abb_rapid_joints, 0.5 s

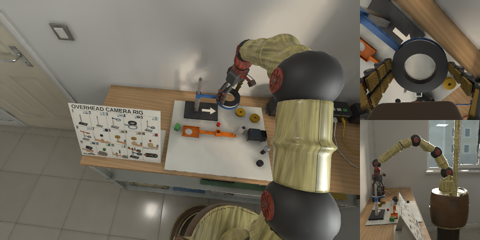R joints -16 30 21 75 2 54 -45, 681 195 998, -1 3 -100, 86 -50 -2, 114. Torso joints 253. Camera 44 219 1728, 48 19 -86, 36 -93 0
MoveAbsJ [-15.9,29.8,21.1,74.7,2.1,53.9,-45.2], vmax, fine, tool0;
g_MoveTo 114.5;
Set_torso [252.8];

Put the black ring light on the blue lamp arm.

MoveAbsJ [-15.9,30.3,21.4,74.6,2.1,53.3,-45.3], vmax, fine, tool0;
g_MoveTo 131.6;
